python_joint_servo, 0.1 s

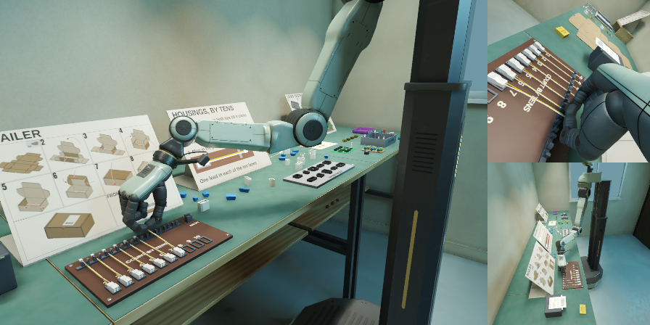R joints -50 18 80 26 -63 -40, 395 531 804, 1 10 -100, 8 99 10, 0, tips 22 50 128, 25 64 131, 8 53 83, -13 49 74. Torso joints 674. Base. Camera -208 944 1157, 57 -78 -26, -81 -59 -2
arm.servo_j([-0.876, 0.307, 1.398, 0.448, -1.101, -0.691])
arm.gripper.move(0.000)
arm.move_thumb(0.022, 0.050, 0.128)
arm.move_index(0.025, 0.064, 0.131)
arm.move_middle(0.008, 0.053, 0.083)
arm.move_ring(-0.013, 0.049, 0.074)
torso.move(0.674)
base.move(0.000, 0.000, 0.000)

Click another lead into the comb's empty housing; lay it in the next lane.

arm.servo_j([-0.877, 0.306, 1.395, 0.458, -1.104, -0.707])
arm.move_thumb(0.022, 0.054, 0.126)
arm.move_index(0.026, 0.060, 0.129)
arm.move_ring(-0.013, 0.049, 0.073)
base.move(0.000, 0.000, -0.001)
